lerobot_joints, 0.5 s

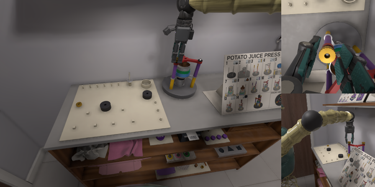R joints 136 40 54 98 -57 -84 149, 736 -219 235, -1 0 -100, 97 -25 -1, 39. Torso joints 509. Base. Head -3 41. Camera 134 -4 526, 75 -4 -66, -5 -100 0
{"j1.pos": 135.7, "j2.pos": 40.3, "j3.pos": 54.1, "j4.pos": 97.8, "j5.pos": -57.0, "j6.pos": -83.9, "j7.pos": 149.3, "grip.pos": 35, "t1.pos": 509.3, "forward.pos": 0.0, "left.pos": 0.0, "turn_left.pos": 0.0, "pan.pos": -2.8, "tilt.pos": 41.2}

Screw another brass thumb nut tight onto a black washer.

{"j1.pos": 129.9, "j2.pos": 43.1, "j3.pos": 62.8, "j4.pos": 97.8, "j5.pos": -61.6, "j6.pos": -88.5, "j7.pos": 93.4, "grip.pos": 35, "t1.pos": 509.6, "forward.pos": 0.0, "left.pos": 0.1, "turn_left.pos": 0.0, "pan.pos": -2.8, "tilt.pos": 41.1}
